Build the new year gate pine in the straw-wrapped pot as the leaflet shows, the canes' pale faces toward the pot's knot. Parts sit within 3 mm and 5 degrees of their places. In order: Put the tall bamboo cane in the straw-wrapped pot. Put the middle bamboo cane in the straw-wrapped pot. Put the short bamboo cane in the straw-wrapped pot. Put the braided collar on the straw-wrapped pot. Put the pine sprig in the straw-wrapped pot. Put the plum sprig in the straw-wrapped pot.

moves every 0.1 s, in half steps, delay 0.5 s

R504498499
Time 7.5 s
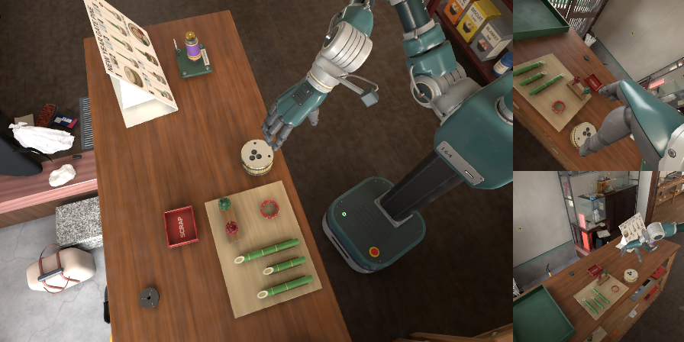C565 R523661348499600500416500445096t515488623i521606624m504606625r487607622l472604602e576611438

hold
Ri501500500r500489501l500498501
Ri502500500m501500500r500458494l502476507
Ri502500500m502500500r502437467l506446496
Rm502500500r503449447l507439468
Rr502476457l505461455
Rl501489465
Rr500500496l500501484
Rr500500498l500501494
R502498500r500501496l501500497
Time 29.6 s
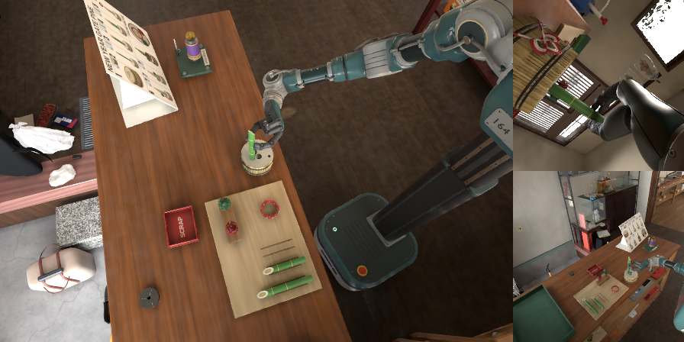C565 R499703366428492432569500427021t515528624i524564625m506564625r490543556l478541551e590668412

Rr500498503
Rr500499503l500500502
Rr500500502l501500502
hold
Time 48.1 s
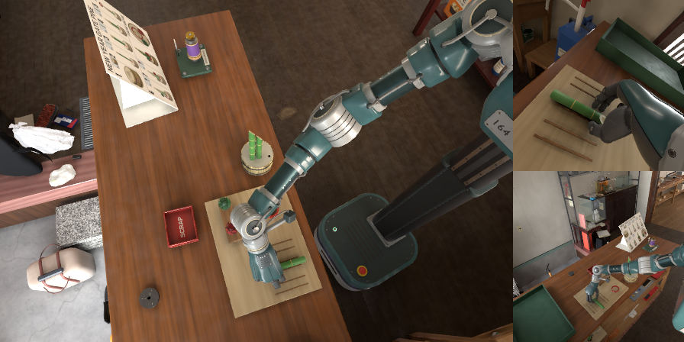C565 R514736281514599504531500405025t515527624i524567625m506568625r490540566l479539559e550662357

Rt500503500i500498500m500499500r500500501l500500501
Rt501514496i499492498m500495498r500500497l501500497
Rt501514496m500493498
Rt501508498m500494499r500500497
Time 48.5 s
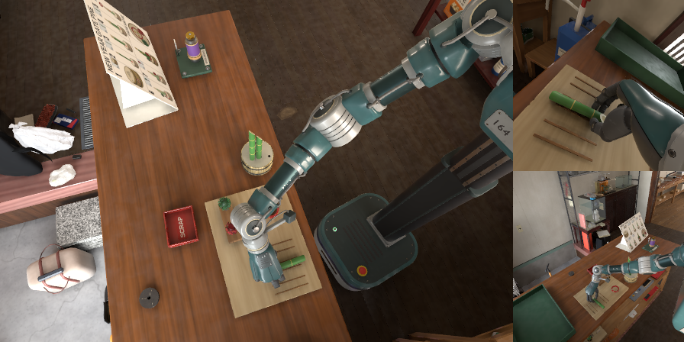C565 R513736281514599504531500405014t515534622i523562624m506564624r490540563l479539556e550662357

Rt501508498r500500497l500500498
Rt501510497i499493498m500494498l500500498
Rt501511497r500500497l500501498
Ri499493498m500493497r500501497l500501498
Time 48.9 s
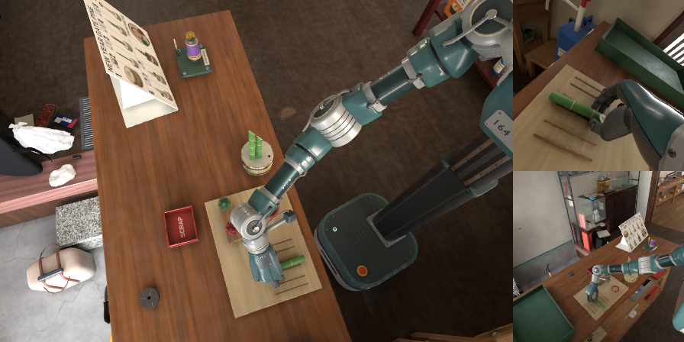C565 R513736281514599504531500405015t515534623i524562625m506564624r490540564l479539558e550662357

R502498502t501512496l500501498
R502488502l500501498
R505474503498498502500i499493498r500501498
R511464518490496512500
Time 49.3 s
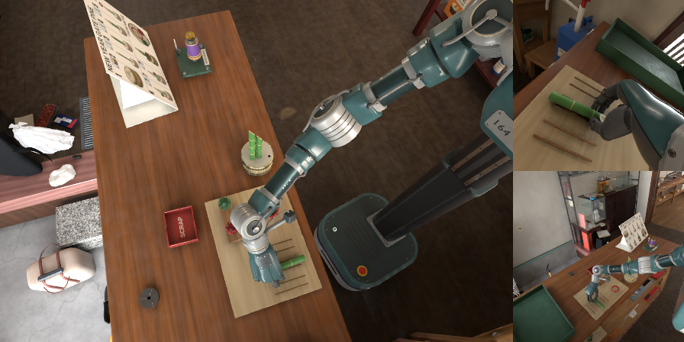C565 R513736281514599504531500405013t515534623i524561625m506563625r490540560l479539554e550662357

R521460539481494521500
R525458557478492526500m499494498r499502499l500501499
R525456565476492528500
R524456573476492528500
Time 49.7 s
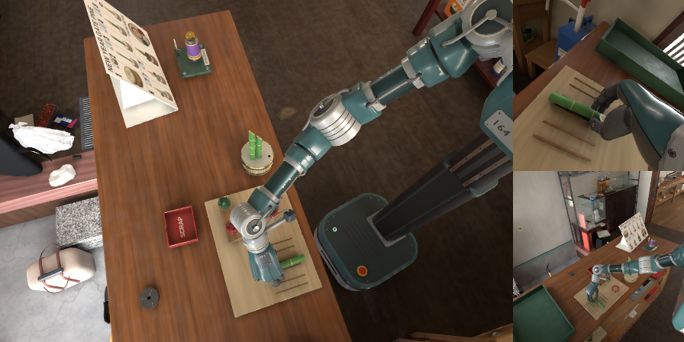C565 R513735282514599504531500405013t515534623i524561625m507562624r490541558l478541552e549662357

R525456579476492528500
R522458586477492530500e551480617
R521458592477492530500e557470614
R520460598478492528500
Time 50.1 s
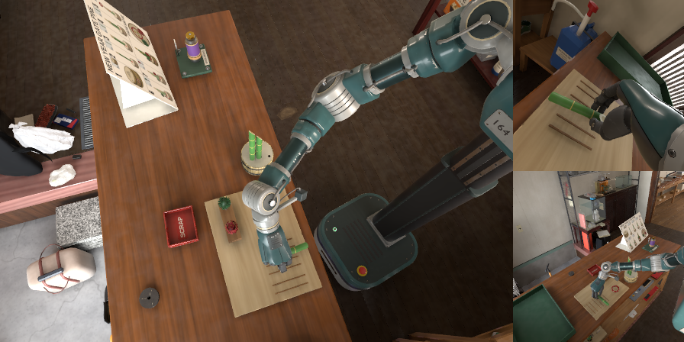C565 R517726291498600492537493407013t515534623i524561625m506562624r490542556l478542551e553665377

R518462600479492530500
R515464603479492530500
R511466604479492530500
R507470604479494530500e591470558
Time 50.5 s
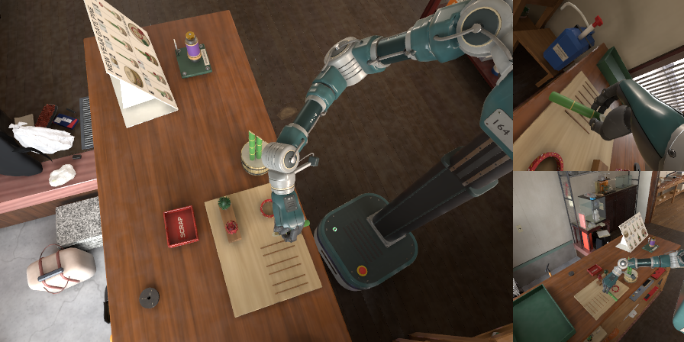C565 R521717308478594474544486412013t515534623i524561625m506562625r490543556l478542550e563662403

R501474605479494532500
R495476606479494532500
R489476605479496534500
R480480603479496534500
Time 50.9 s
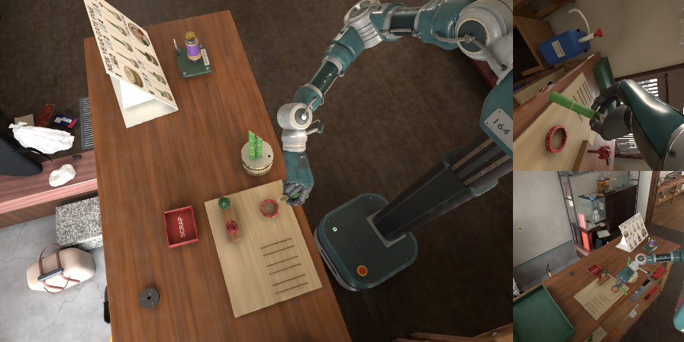C565 R524708329461582457553482417013t515534623i524561625m506562625r490543556l478542550e576651426

R472484600481496533500
R458486592481498531500
R448488581481500533500
R437494563481500533500
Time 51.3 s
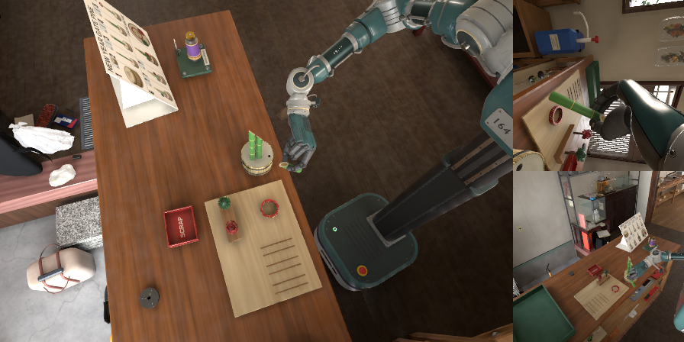C565 R523702350447563443562482423013t515534623i524561625m506562625r490543556l478542550e595647435

R434500541483502533500
R442512507486504529500
R458520478489504522500
R478516477496502513500
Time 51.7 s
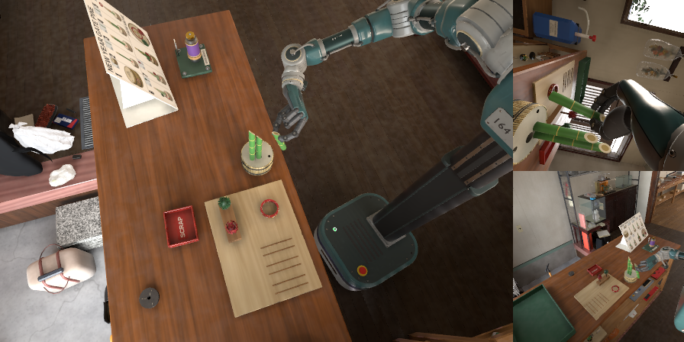C565 R516697371437540434567486427013t515534623i524561625m506562625r490543556l478542550e604650433

R496510490
R504506499
hold
hold
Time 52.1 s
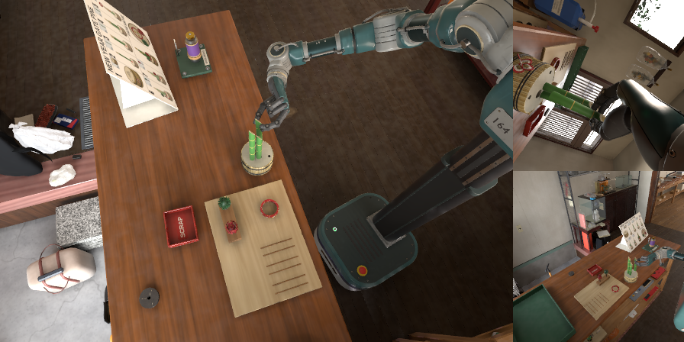C565 R503697377430517431569493428013t515534623i524561625m506562625r490543556l478542550e595658426

hold
R501510494492500501500
R500520490484502501500
R500520490
